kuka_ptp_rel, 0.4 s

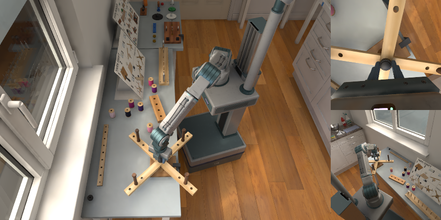R joints -53 58 -24 73 25 54 -19, 546 410 858, 1 1 -100, -69 73 0, 33. Torso joints 539. Base. Camera 701 989 2065, -18 -58 -79, -96 29 0

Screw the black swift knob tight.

PTP_REL {A1 -4.35, A2 1.80, A3 -8.16, A4 0.53, A5 8.67, A6 1.79, A7 41.10}
GRIP(23.2)
SET_base({forward 0.1, left 0.0, turn_left -0.05})
